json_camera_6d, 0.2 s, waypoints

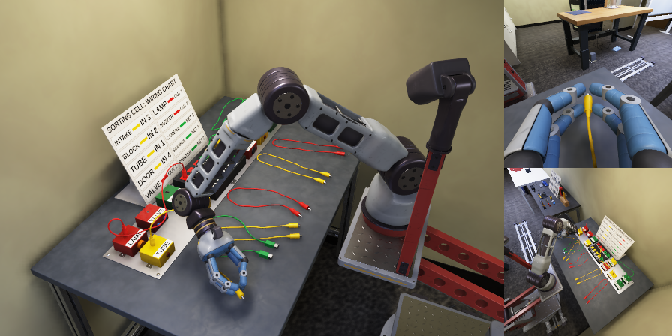R -37 290 1047, 50 80 -33, -83 35 -43, 5, tips 18 -11 146, 18 10 146, -18 13 147, -18 -13 147. Base. Camera 930, -2 -80 -60
{"arm": {"position": [-0.037, 0.290, 1.047], "rotation": [0.235, -0.490, -0.840, -0.831, 0.347, -0.434], "gripper": 0.005, "thumb": [0.018, -0.011, 0.146], "index": [0.018, 0.010, 0.146], "middle": [-0.018, 0.013, 0.147], "ring": [-0.018, -0.013, 0.147]}, "base": [0.000, 0.000, 0.000]}

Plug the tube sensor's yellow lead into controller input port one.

{"arm": {"position": [-0.045, 0.255, 1.059], "rotation": [0.313, -0.387, -0.868, -0.825, 0.343, -0.450], "gripper": 0.005, "thumb": [0.018, -0.011, 0.146], "index": [0.018, 0.010, 0.146], "middle": [-0.018, 0.003, 0.143], "ring": [-0.018, -0.003, 0.143]}, "base": [0.000, 0.000, 0.000]}
